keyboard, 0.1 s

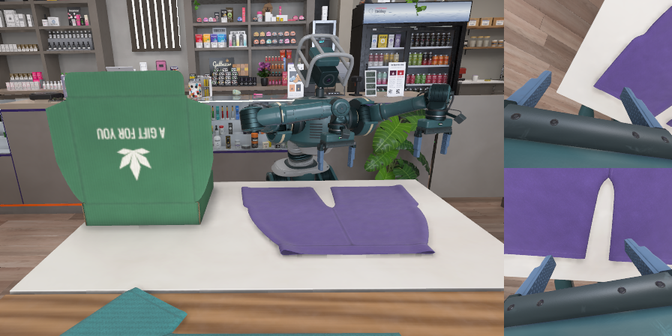R 297 354 1138, 0 100 0, -96 0 -29, 110. L 639 314 1148, 0 100 0, -96 0 -29, 110. Base. Camera 472, -1 30 95, 100 2 0

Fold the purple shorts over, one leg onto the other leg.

B 25 -2 -0.5
